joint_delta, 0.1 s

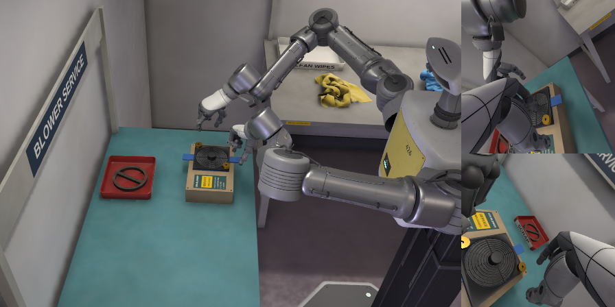R joints 72 84 -93 116 45 -35 47, 658 -374 154, 13 -16 -98, 90 43 5, 31, tips 13 18 134, 17 84 135, 7 47 75, -11 45 66. L joints 98 18 -97 102 52 -46 54, 553 -226 154, 19 9 -98, -36 93 2, 33, tips 13 -17 134, 16 -84 135, 7 -48 74, -11 -43 68. Torso joints 776. Base. Camera 636 937 1162, -4 -76 -65, -100 0 6

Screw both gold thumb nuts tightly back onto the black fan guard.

R529581463555547577305508t499495500i500506500m500500504r500499504 L522510503603431361621506t500505500i501496500m500500505r500500503 B500500500
